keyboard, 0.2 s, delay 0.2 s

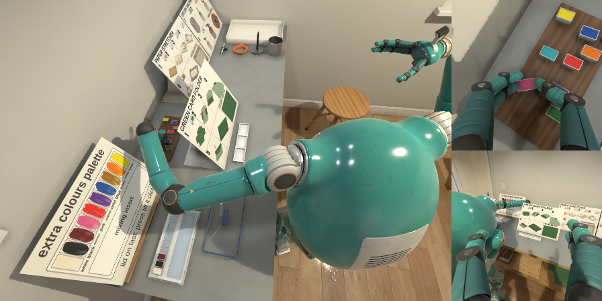R 501 458 610, -98 11 -16, -17 -12 98, 126, tips 0 -75 146, 12 74 147, -12 74 147. L -393 814 589, -23 87 44, 95 10 30, 21, tips 0 20 145, 12 -15 145, -12 -21 147. Base. Camera 847, -6 84 54, 100 7 0

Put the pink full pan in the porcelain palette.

L> d27 r19 s21 i1 e5 x15
